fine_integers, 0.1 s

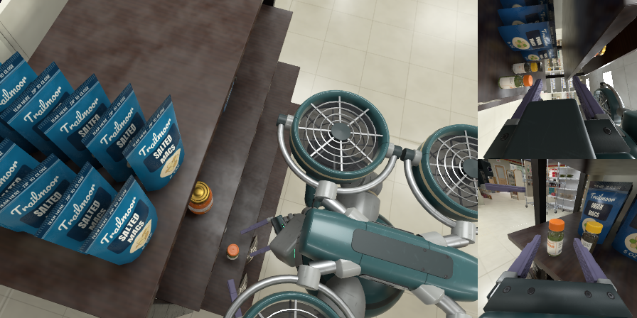R 261 -4 82, 77 62 -15, 63 -78 0, 68. L 280 144 197, 51 -86 0, 0 0 100, 63. Camera 291 200 1268, 7 -38 -92, -96 -28 5
26128,-439,8189,-19857,-6974,-16968,6757,28024,14405,19715,15272,4212,4149,6275

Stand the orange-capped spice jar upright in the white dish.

26752,150,8089,-19857,-6974,-16968,6757,28020,14406,19704,15272,4212,4149,6275
